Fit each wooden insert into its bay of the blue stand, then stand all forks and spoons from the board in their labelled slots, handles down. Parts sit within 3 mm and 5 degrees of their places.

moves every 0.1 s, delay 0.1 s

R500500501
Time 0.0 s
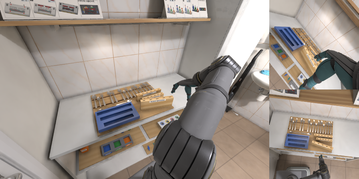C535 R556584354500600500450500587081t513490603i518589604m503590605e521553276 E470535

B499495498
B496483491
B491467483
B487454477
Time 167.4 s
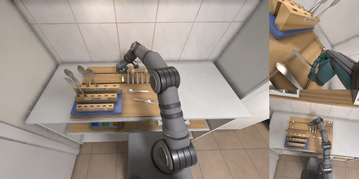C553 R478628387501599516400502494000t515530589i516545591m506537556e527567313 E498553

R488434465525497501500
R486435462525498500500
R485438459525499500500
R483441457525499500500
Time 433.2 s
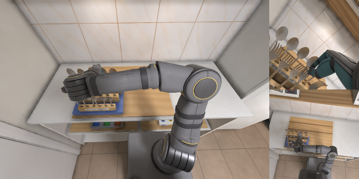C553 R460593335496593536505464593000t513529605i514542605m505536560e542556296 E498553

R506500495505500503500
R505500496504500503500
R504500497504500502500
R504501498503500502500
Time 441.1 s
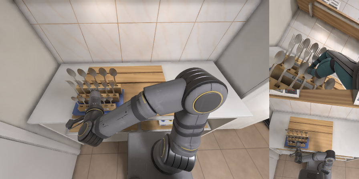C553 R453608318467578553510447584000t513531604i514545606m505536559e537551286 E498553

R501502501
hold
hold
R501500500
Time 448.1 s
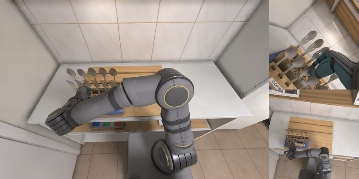C553 R446609320504591542491458591000t513530604i514545606m505537559e524555291 E498553

R497500495507500496500
R498501496506500497500
R499501497
R499501498503500499500
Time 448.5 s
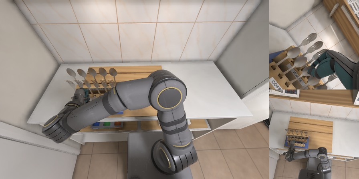C553 R445609319508587549490452587000t513530604i514545606m505537559e520556291 E498553

hold
R500501500
hold
R501501501
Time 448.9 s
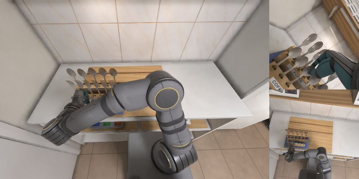C553 R444609318508586550489451586000t513530604i514545606m505537559e518557291 E498553

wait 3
R501500500
R500500500
hold
hold
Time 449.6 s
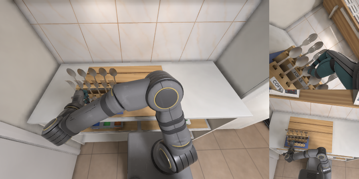C553 R444609318508586550489451586000t513530604i514546606m505537559e518557291 E498553

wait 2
Rt500501500i500499500
Rt500499500i500501500
Rt500498500i500501500
Rt500497500i500502500
Rt500497500i500503500
R501499500t500494500i499507500m500500501
Rt500496500m500500502
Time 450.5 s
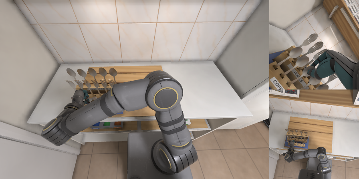C553 R444610318508586550489451586002t513528604i514548606m505537559e518557291 E498553

Rt500498500
Rm500500502
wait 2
R501496499t500498500i500503500
R500492497
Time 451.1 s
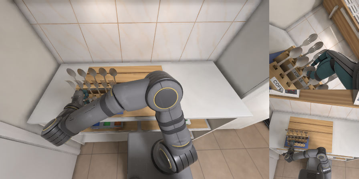C553 R444609318508586550489451586008t513524604i513554606m505537562e518557291 E498553

R500486493t500498500
R500482490
R502483493496500502500
R506488499491500505500
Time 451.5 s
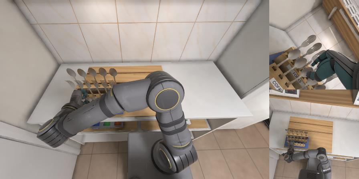C553 R444606316508586550489451586011t512523604i513556606m505537562e518556290 E498553

R509494505485499508500
R511497507482498510500e531492501
R511499507481498512500
R511499506480498512500
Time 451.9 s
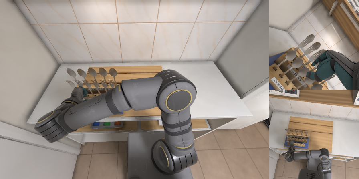C553 R445604316502592540491461592012t512522604i513557606m505537562e525554288 E498553

R512499505480498513500
R513498505480498513500
R517497506480498513500
R520497507481498513500
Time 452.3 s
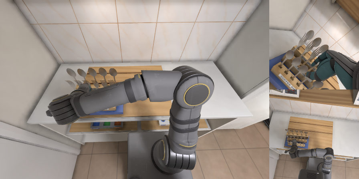C553 R448604317489598519493480598012t512522604i513557606m505537562e535554292 E498553

R519502508484499511500
R515509507488499508500
R508514505
R503515503496500502500
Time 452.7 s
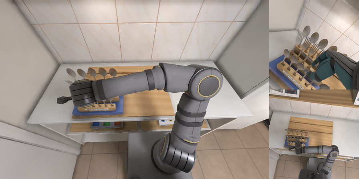C553 R451603316477597501492497600012t512522604i513557606m505537562e545557298 E498553

R500511502498500501500
R500507501
hold
hold
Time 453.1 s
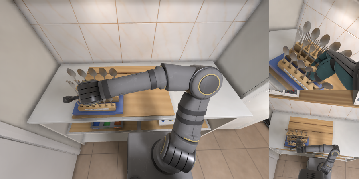C553 R453609319475597498493500600012t512522604i513557606m505537562e548560301 E498553

hold
hold
R502495500
R503491500
R505484501
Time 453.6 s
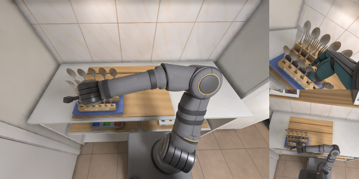C553 R453608319475597498493500600012t512522604i513557606m505537562e548560302 E498553

R507477500500501500500
R513470496501505501500
R520465492502509502500
R531460495501513503500
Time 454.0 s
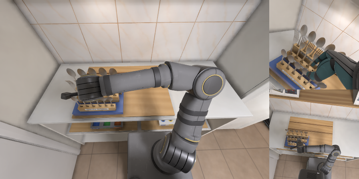C553 R456602318475597499495500600012t512522604i513557606m505537562e549560301 E498553

R541459502499515502500
R549461513496515501500
R554465522495514499500
R555472531494512498500
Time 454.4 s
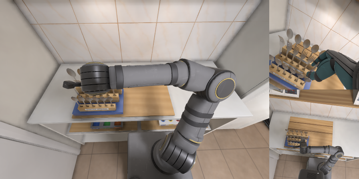C553 R467590319473596502510501600012t512522604i513557606m505537562e556560299 E498553

R554478537495511497500
R550486540498509497500
R544493540501509498500
R535497534504507498500
